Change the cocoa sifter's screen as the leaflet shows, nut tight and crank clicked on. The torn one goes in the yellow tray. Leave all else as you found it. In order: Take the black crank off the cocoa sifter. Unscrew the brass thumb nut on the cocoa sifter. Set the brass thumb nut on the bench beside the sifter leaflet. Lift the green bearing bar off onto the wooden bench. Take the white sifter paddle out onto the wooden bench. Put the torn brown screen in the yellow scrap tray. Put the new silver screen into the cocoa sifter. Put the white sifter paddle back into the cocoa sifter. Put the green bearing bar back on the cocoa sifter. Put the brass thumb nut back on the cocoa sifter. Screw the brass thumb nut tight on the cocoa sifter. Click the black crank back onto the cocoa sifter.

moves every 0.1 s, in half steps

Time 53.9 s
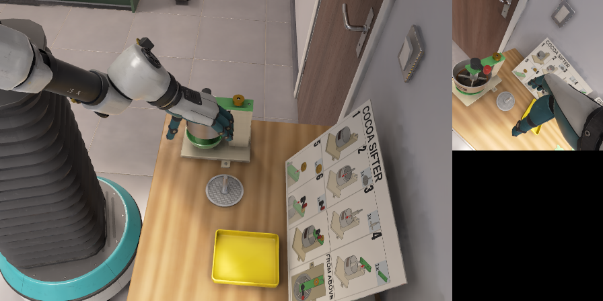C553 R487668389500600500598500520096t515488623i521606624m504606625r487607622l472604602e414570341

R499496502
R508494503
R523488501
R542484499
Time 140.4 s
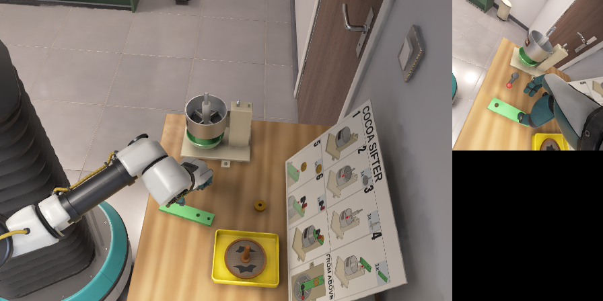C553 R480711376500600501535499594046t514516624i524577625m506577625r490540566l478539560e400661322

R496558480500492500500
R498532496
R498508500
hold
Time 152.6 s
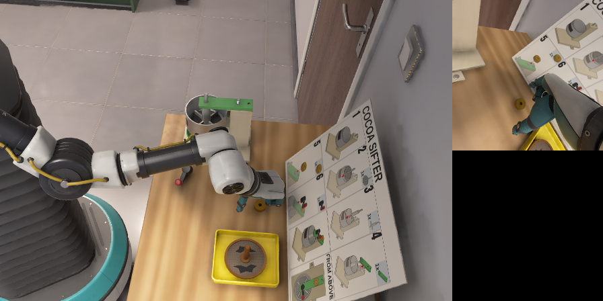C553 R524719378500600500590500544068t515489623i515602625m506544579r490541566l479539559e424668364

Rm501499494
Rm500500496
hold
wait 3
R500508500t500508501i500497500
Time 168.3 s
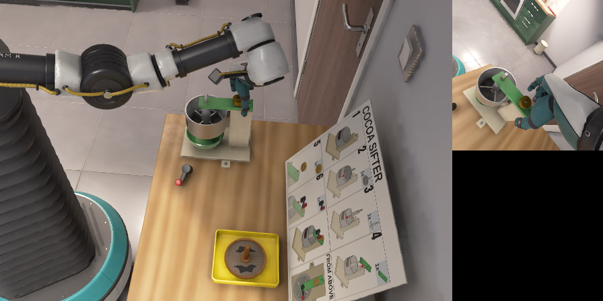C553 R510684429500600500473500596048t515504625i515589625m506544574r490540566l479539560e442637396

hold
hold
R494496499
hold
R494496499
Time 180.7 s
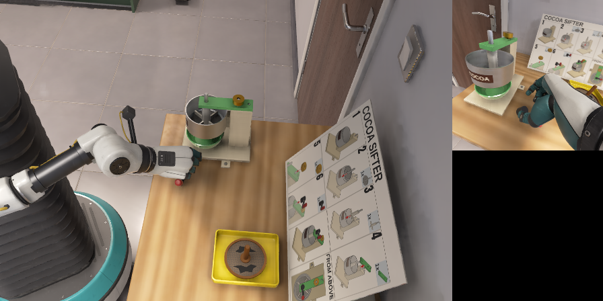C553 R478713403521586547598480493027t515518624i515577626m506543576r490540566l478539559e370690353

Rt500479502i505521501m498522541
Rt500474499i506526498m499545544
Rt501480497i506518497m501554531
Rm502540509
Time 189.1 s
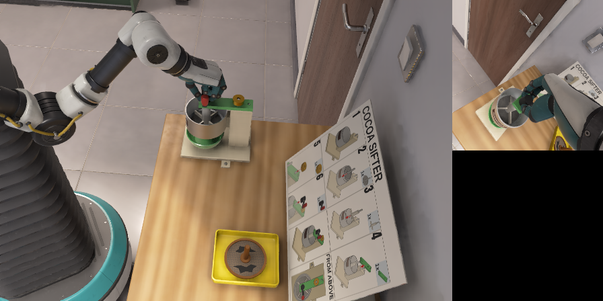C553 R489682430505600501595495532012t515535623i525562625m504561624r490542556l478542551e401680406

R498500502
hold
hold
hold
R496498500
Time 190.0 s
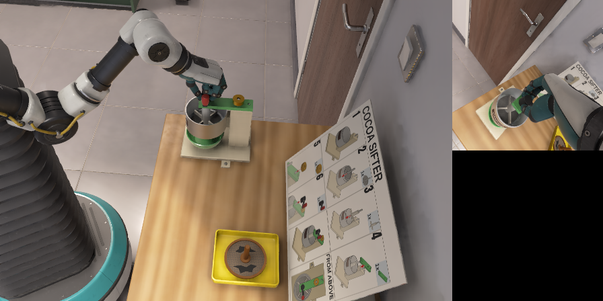C553 R489681430504600501595496532013t515534624i525563626m505561625r490543556l478542551e402679406

R496488500i497487496
Rt503525489i497485495m501488494
Rt504529487i496483494m501486493
Rt504532485i496482493m500485492
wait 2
R496492502t504530486i496483494
R498494502t502515495i498492498m500493497
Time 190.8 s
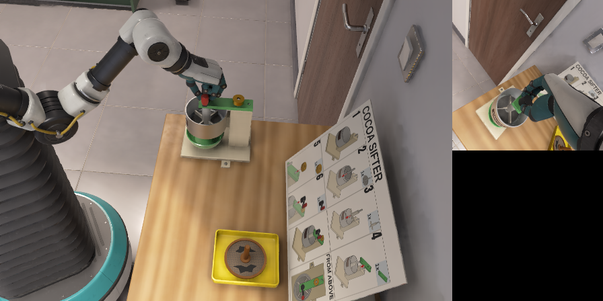C553 R489681430504600501595496532013t515535624i526563626m505561625r490543555l478542550e402679406

R498496502t500499500i500501500m500501500
Rt500498500i500502500m500503500
R496492500t500496500i500504500m500505500
R496484500t500488500i500511499m500512500r500498502l501499502
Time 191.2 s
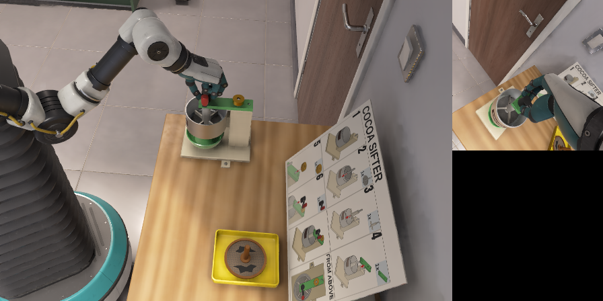C553 R489680430504600501595496532021t515530624i526567626m505565625r490543555l478542550e402679407

R496474500t500481500i499516499m501517500r500499503l501498505
R498460500t500485500i498511500m501512500r500498507l500499504
R498444502t500493500r500500505l501498504
R496432502r500499503l501499504
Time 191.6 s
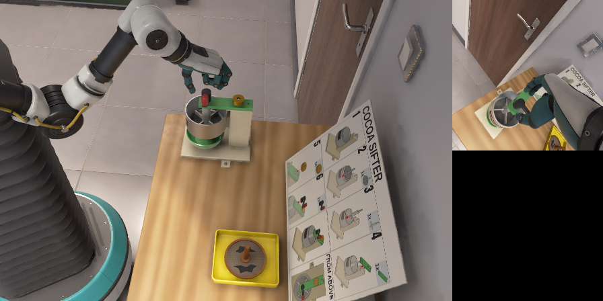C553 R489672430504600501595496532050t515514624i524580626m506580625r490541562l479539556e405676408

R496426502m501500500r500500502l501499504
R496432500r500500502
R498444500r500500502
R498466500r500500502l500500501
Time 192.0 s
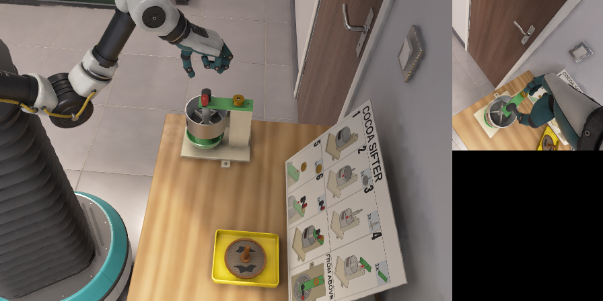C553 R489660430504600501595496532050t515515624i524580626m507580625r490541564l479539559e411671411

hold
Rr500499501
Rr500499501
hold
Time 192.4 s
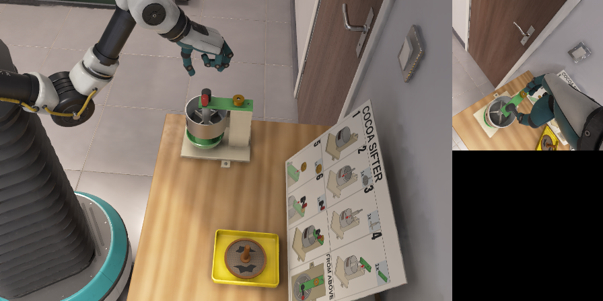C553 R489660430504600501595496532050t515515624i524580626m507580625r490540566l479539560e412670412

hold
hold
hold
hold
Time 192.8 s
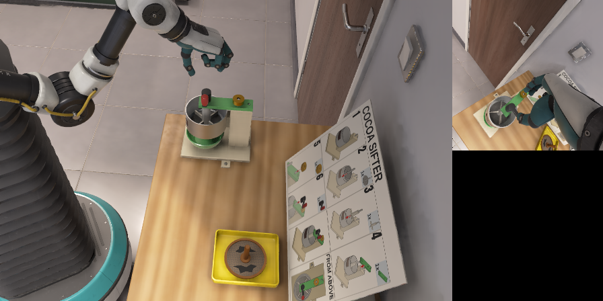C553 R489660430504600501595496532050t515515624i524580626m507580625r490540566l479539560e412670412

done
